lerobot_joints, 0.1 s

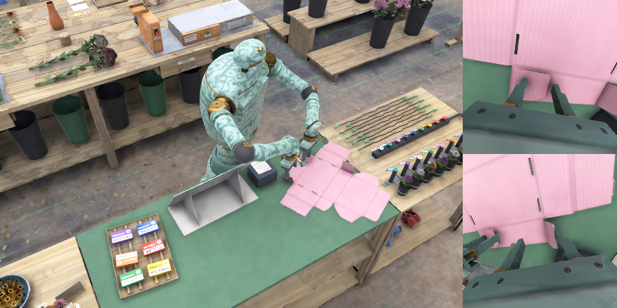R joints 109 43 -119 116 -113 68 -121, 446 -164 85, 8 16 -98, -8 -98 -16, 63. L joints 65 18 -72 95 92 -105 97, 463 12 24, 5 -18 -98, -10 -98 18, 49. Torso joints 292. Base. Camera 859 -1457 1632, -35 59 -73, 86 50 -1
{"right_j1.pos": 109.2, "right_j2.pos": 43.5, "right_j3.pos": -118.6, "right_j4.pos": 116.1, "right_j5.pos": -113.1, "right_j6.pos": 67.5, "right_j7.pos": -121.1, "right_grip.pos": 57, "left_j1.pos": 64.5, "left_j2.pos": 18.1, "left_j3.pos": -72.5, "left_j4.pos": 95.2, "left_j5.pos": 91.8, "left_j6.pos": -104.7, "left_j7.pos": 97.2, "left_grip.pos": 44, "t1.pos": 292.3, "forward.pos": 0.0, "left.pos": 0.0, "turn_left.pos": 0.0}

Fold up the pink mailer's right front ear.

{"right_j1.pos": 104.7, "right_j2.pos": 40.6, "right_j3.pos": -115.5, "right_j4.pos": 113.6, "right_j5.pos": -112.3, "right_j6.pos": 62.5, "right_j7.pos": -118.8, "right_grip.pos": 44, "left_j1.pos": 63.3, "left_j2.pos": 17.9, "left_j3.pos": -72.1, "left_j4.pos": 94.4, "left_j5.pos": 90.5, "left_j6.pos": -102.9, "left_j7.pos": 95.5, "left_grip.pos": 44, "t1.pos": 290.6, "forward.pos": 0.0, "left.pos": 0.1, "turn_left.pos": 0.0}
